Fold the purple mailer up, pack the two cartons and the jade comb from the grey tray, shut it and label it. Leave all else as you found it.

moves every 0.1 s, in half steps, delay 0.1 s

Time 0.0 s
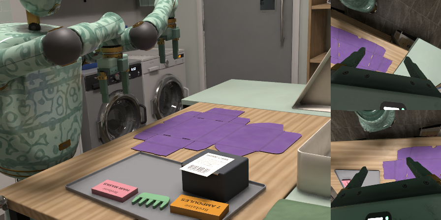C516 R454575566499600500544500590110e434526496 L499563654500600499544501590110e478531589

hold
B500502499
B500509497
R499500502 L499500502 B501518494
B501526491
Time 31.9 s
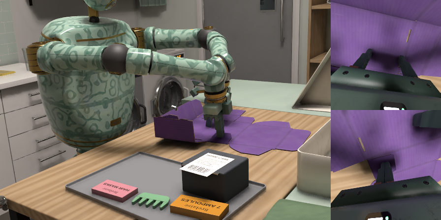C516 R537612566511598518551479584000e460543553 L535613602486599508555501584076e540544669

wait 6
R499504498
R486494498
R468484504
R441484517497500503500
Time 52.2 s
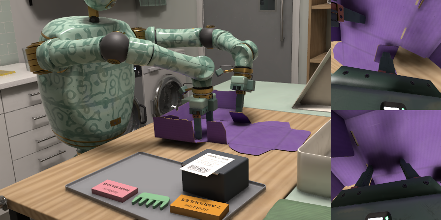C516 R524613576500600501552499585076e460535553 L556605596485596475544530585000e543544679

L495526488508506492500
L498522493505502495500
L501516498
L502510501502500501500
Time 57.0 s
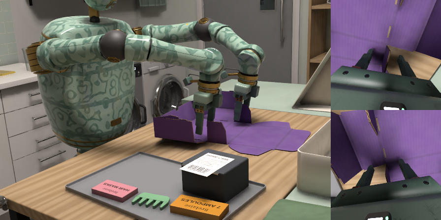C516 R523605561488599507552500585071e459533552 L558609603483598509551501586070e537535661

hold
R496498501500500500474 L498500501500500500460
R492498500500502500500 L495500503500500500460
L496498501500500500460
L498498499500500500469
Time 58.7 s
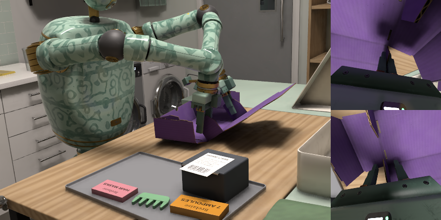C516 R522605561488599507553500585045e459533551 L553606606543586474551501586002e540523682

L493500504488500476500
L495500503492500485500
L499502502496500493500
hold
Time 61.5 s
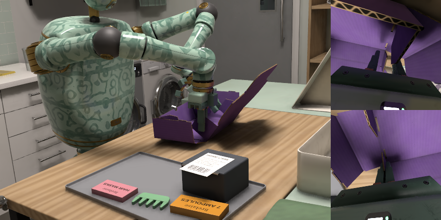C516 R521605562498600501553500585002e455530548 L540604613557575467550501587034e539520682

R488506507476498460500 L483506510
R487508509476500458500 L495500503
R487506511476500460500
R489506509478500465500
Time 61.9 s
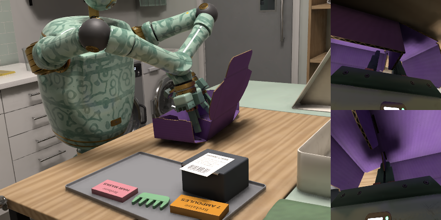C516 R518607563532593481553499585002e446522540 L536605615557575467550501587034e539521681

R492506506484500475500
R497506503490500485500
R499508502496500493500
hold
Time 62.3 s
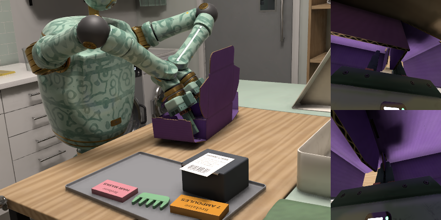C516 R517608564544586474553499585002e446522540 L536605615557575467550501587034e539521681

hold
R498502499
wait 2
L499506504500498500500
L498512506500496500500e499498487
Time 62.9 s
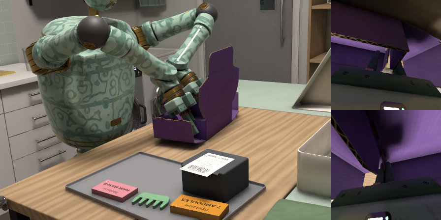C516 R517608564544586474552499585002e446522540 L536605615557575467550501587034e539521681

L501514504e496494482
L502510499e497496489
L507506496
L512506495
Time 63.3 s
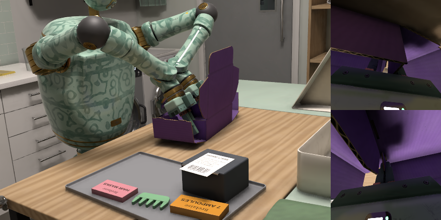C516 R517608564544586474552499585002e446522540 L537608615557575468549501587034e539520678

L514506493
L515508492500500500500
R500502500 L514508493
L512508495
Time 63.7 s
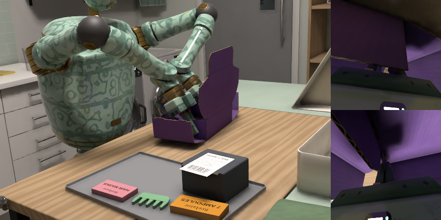C516 R517608564544586474553499585002e446522540 L540609614557576468548501587034e539521679

L509506498
hold
hold
L500502500
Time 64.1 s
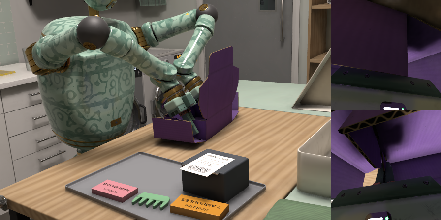C516 R517608564544586474553499585002e446522540 L541609613556576468548501588034e539522679

L500502500499500498466
L502502501
hold
L501504502
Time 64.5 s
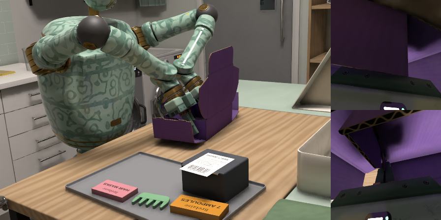C516 R517608564544586474553499585002e446522540 L541609613557576468548501587003e539522679

hold
L502504501
hold
hold
R499502502500500500540 L502506501
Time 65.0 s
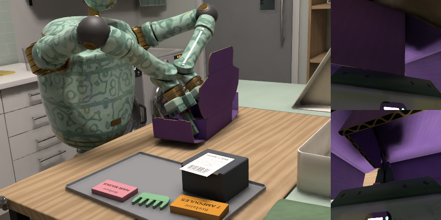C516 R517608564544586474553499585002e446522540 L541609613556576467549501587002e539522679

R499502502500500500540
R500502500500498500533
hold
R500498500500500500500
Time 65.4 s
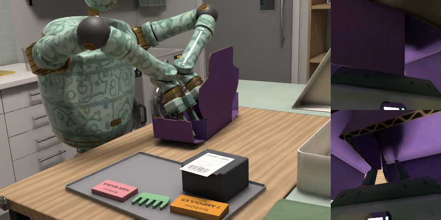C516 R517609564544586474552499585050e446522540 L541609613557576467549501587002e539522679

R498492501
R482460512
R464428519502500501500
R459412506508496500500
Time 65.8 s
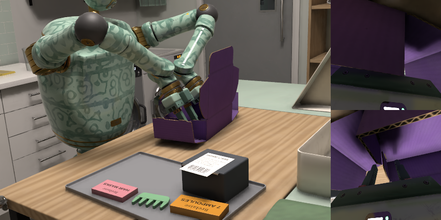C516 R513600567544586474552499585050e443516540 L541609613557576467549501587002e539522679

R463416484518492501500
R469430454529488500500
R473450433538486498500
R468476421542494491500
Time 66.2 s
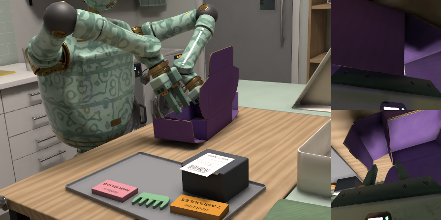C516 R506585558546588496544481587050e420513527 L541609613557576467549501587002e539522679

R460502419544502483500
R456520424545506479500
R460530435546508477500
R474546458544506477500
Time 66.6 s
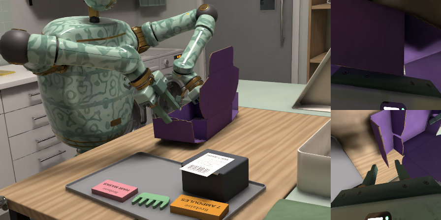C516 R497588542560577523541446573050e395531516 L541609613557576467549501587002e539522679

R487560480542504476500
R500560500534502480500
R508552510525500486500
R509548519520500489500
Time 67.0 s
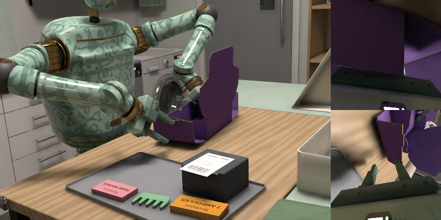C516 R496600540570559540533423555050e388548515 L541609613557576468549501587002e539522679

R508540517515500490500e496564507
R504520507
R499506502502502499500
hold
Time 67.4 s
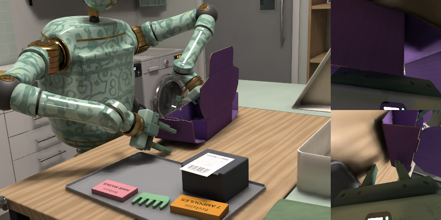C516 R497605542573553544529418549050e388556516 L541609613557576468549501587002e539522679

R500500500500500500500
hold
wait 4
R519500530500498500500
R537502556
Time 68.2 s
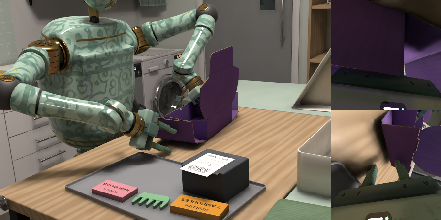C516 R498605543573553544529418549050e390556516 L541609613557576468549501587002e539522679

R537502556
R527498545
R518486532
R514476525
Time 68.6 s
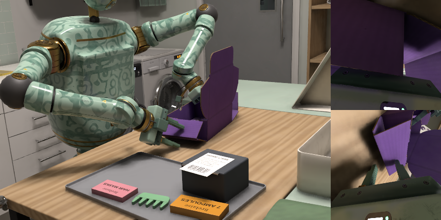C516 R505605554573552545529418550050e397554516 L541609613557576468548501588002e539522679

R514472525502498499500
R516470525
R517470529502500499500
R518474532500500500500
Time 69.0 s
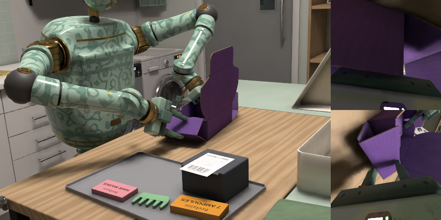C516 R508599559573551546528417549050e401550516 L541609613557576468548501588002e539522679

R523480537493500504500e548442505
R524484542485500508500e563418511
R521490539475498514500e569420521
R515498529468498520500e565438526
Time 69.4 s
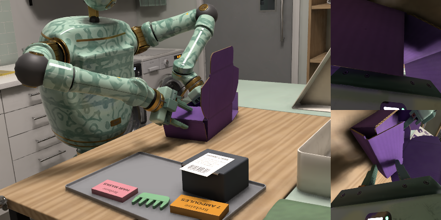C516 R512595567570558541532423555050e414535518 L541609613557576468548501588002e539522679

R512506518461500523500
R508512508461502523500
R506516508461500521500
R507520506461500523500
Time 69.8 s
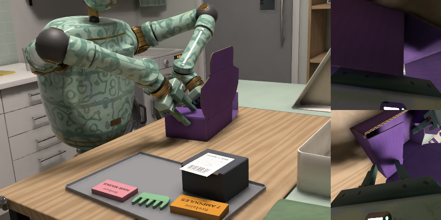C516 R514596570560576524542445572050e423526523 L541609613557576468548501588002e539522679

R507528506455500527500
R505536505450500530500
R501536502456500525500
R501536498468500520500
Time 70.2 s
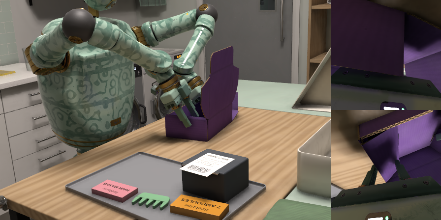C516 R514602571541591490549487586050e444514542 L541609613557576468548501588002e539522679

R496530493482500512500
R492522490
hold
hold
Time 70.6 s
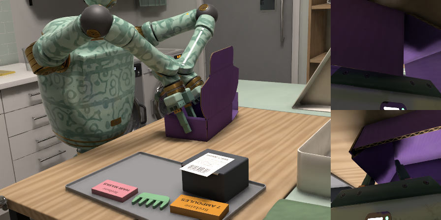C516 R514608570535592480550500587050e448515546 L541609613557576468548501588002e539522679

hold
R499500496497500495494 L502506501500500500504
R496500493496500493500
R496498491494500492494 L501506502
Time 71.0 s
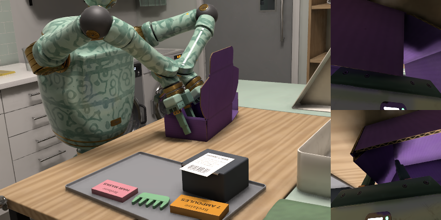C516 R513608570537590479550500587045e448515545 L541609613557576467549501587003e539522679

R496498493494500490500e496490501
R495500495494500490494
R497502497494500490500
R497502495492500490494
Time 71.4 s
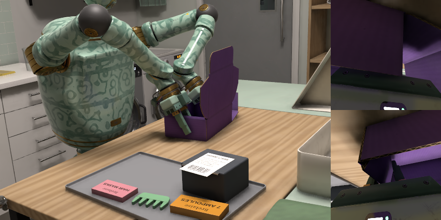C516 R513608568544587476550499587033e447514545 L541609613557576467549501587003e539522679

R497502495492500492500
R497502495495500495494
hold
R498500499499500502494
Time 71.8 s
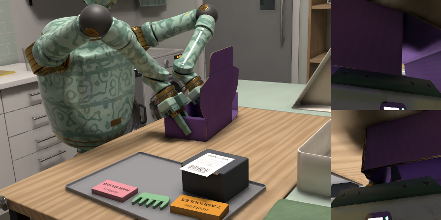C516 R512609568549583473549499587024e448514545 L541609613557576468549501587003e539522679

R498500499
R499500502500500500494
hold
R501500502500500500494
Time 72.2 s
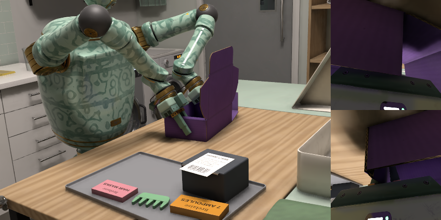C516 R512609567549583473550499587018e447514545 L541609613556576468549501587003e539522679

hold
hold
R501500504498500501495
R501500504498500501495
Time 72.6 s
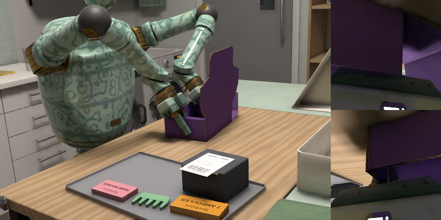C516 R512609567549583473550499587015e447514545 L541609613557576468549501587003e539522679

R501500502500500500504
hold
R501500502499500502505
hold
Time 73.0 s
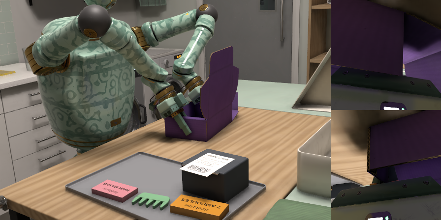C516 R512609567549583473550499587012e447514545 L541609613556576468549501587003e539522679

hold
hold
R501500502
hold
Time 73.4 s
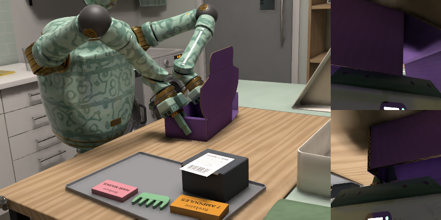C516 R512609567548583473550499587011e447514545 L541609613556576468549501587003e539522679

R501500502498500499500
hold
hold
hold
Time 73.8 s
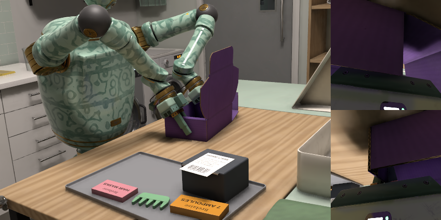C516 R512609567548583473550500587011e447514545 L541609613557576468549501587003e539522679

hold
R499504502
R500510500
R500516500
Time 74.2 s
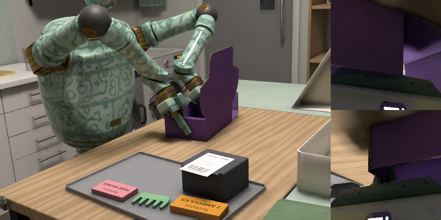C516 R512609567549583473550500587010e447515545 L541609613557576468549501587003e539522679

R499522502
R499522502
R499524502
R500526500
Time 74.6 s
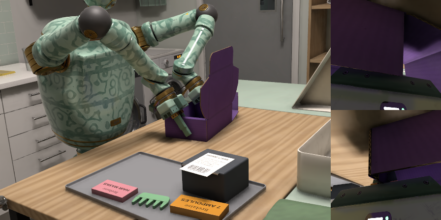C516 R512610567548584473550500587010e448515545 L541609613557576468549501587003e539522679

R502526501
hold
hold
hold
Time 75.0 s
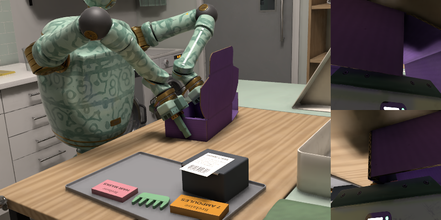C516 R511611567546584473550500586010e448516545 L541609613557576468549501587003e539522679

R502524499497498495510
R502526499
R502528499
R502500499500500500500 L502502499500500500500
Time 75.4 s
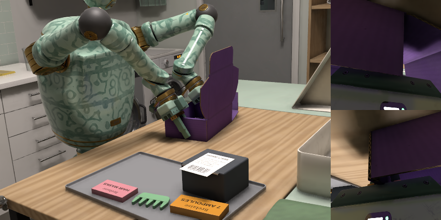C516 R511611567546585474550499587020e448516544 L541609613557576468548501587003e539522679

hold
hold
hold
hold
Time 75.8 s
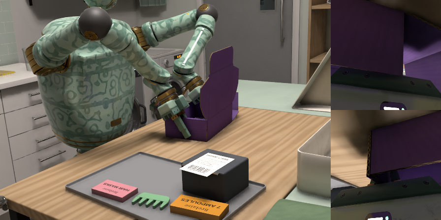C516 R512611567545586475550499587020e447516544 L542609613556576468549501587003e539522679

R500506500497500497493 L500500500500500500540
R500510500 L500500500500500500540
R500512500 L500502500500500500540
R498514499 L497496503500500500515
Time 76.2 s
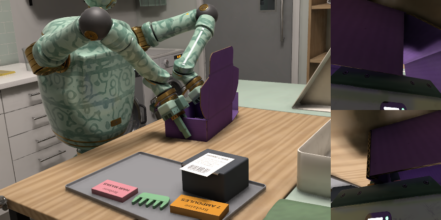C516 R512611567546585474550499587020e448516544 L542609613556576468549501587045e539522679

L474466514
L453432527
R501512498 L458416534500502508500
L480418536499504518500
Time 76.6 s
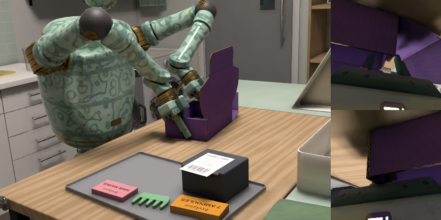C516 R512611567545586475550499587013e448516544 L535599617556577468549501587051e537513686

L518430534497508532500e491498649
L551444533494512544500e494556668
L562464540483504547500e487584656
L557484549475492545500
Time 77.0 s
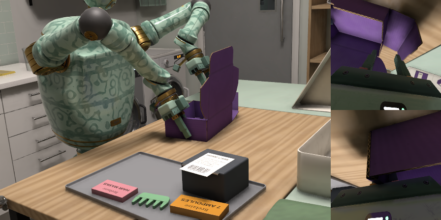C516 R512611567545586475550499587013e448516544 L541585625532587462552518584051e534521719

L547500554471484540500
L541510555467478537500
L537520554468476535500
L531526546468480535500
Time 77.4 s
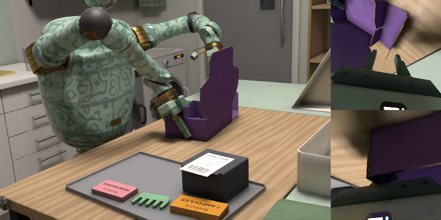C516 R512611567545586475550499587013e448516544 L550585636513583446534547581051e528533736

L522544533462486533500
L512556516461492529500
L504552501470494519500
L496540491480498511500
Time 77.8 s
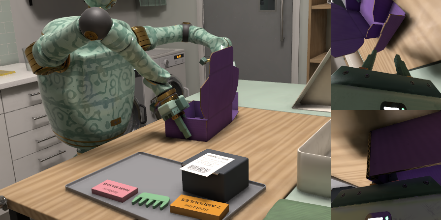C516 R512611567545586475550499587013e448516544 L555596644500565424509576565051e520544747

L491534487483500508500
L492534485485500508500e507512489
L493534488487500509500e507520489
L496522493e502518494
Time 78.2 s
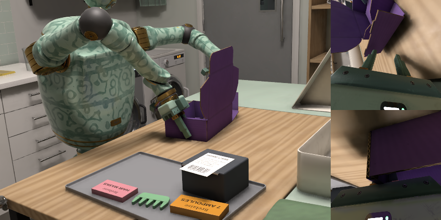C516 R512611567545586475550499587013e448516544 L554602641496556417504583556051e522546745

L499506498496500501500e501506498
L498500499
L501500498500500500500
hold
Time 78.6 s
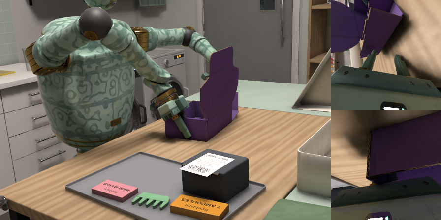C516 R512611567545586475550499587013e448516544 L554605640495552415502585552051e522548744

hold
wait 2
L499500498
hold
hold
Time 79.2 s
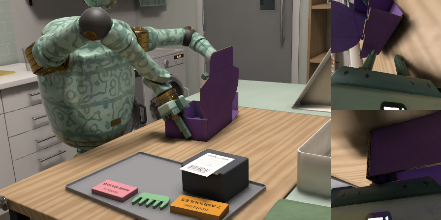C516 R512611567545586475550499587013e448516544 L553605640495553415502585552051e522548744

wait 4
L485500465501500498500
L470502434499502496500
L470502436499506489500
L477498454500508485500
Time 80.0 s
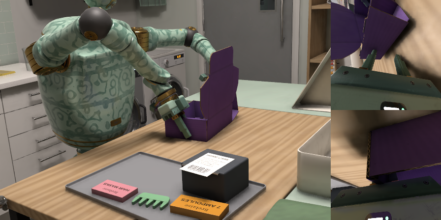C516 R512611567545586475550499587013e448516544 L549606631495552415505585552051e527549739

L484486469500508485500
L486476475499508489500
L486470475498508491500
L485470473496508491500e509484488
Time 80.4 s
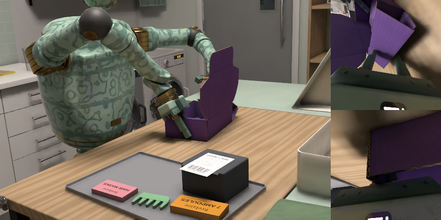C516 R512611567545586475550499587013e448516544 L546602624495552415516585551050e529547736

L486472469497508489500
L484474467499508487500
L479480461508506488500
L477484456515502490500e526464451
